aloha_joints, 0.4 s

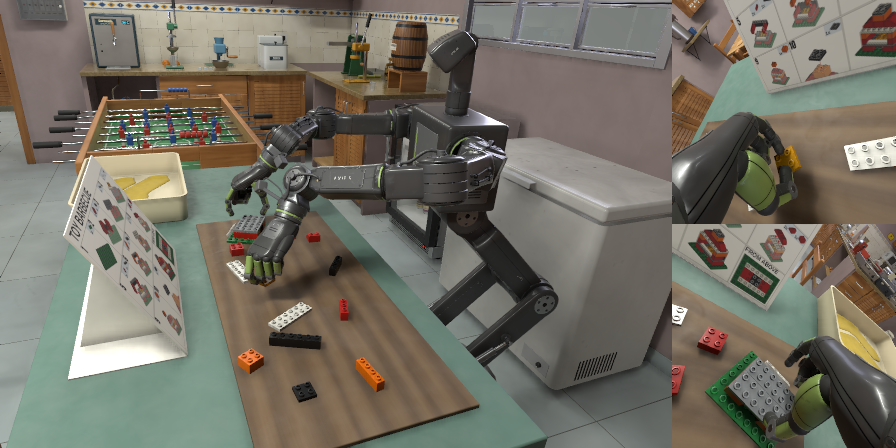R joints 89 7 -86 74 53 -80 69, 601 33 72, 1 -2 -100, 100 -2 1, 45, tips 15 6 121, 15 89 123, 6 44 74, -10 40 66, -22 39 60. L joints 106 51 -114 93 62 -76 92, 571 355 49, 0 -1 -100, -71 -71 1, 8, tips 17 -31 106, 18 -62 107, 6 -45 63, -10 -43 56, -22 -42 51. Torso joints 344. Base. Camera 606 1221 581, -19 -89 -42, -98 19 4
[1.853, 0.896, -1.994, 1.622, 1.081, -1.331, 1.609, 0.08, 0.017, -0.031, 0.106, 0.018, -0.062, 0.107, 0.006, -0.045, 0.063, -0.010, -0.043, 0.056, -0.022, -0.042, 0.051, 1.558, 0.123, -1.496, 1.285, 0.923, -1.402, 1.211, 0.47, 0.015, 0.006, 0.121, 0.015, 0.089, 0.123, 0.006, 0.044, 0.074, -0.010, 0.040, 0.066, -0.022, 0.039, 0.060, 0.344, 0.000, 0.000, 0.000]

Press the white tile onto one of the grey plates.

[1.852, 0.896, -1.995, 1.621, 1.080, -1.329, 1.609, 0.00, 0.017, -0.035, 0.104, 0.019, -0.057, 0.105, 0.006, -0.045, 0.063, -0.010, -0.044, 0.056, -0.021, -0.042, 0.051, 1.531, 0.216, -1.449, 1.237, 1.140, -1.108, 0.580, 0.48, 0.015, 0.005, 0.122, 0.015, 0.089, 0.123, 0.006, 0.043, 0.074, -0.010, 0.040, 0.065, -0.021, 0.039, 0.060, 0.345, 0.000, 0.000, 0.000]
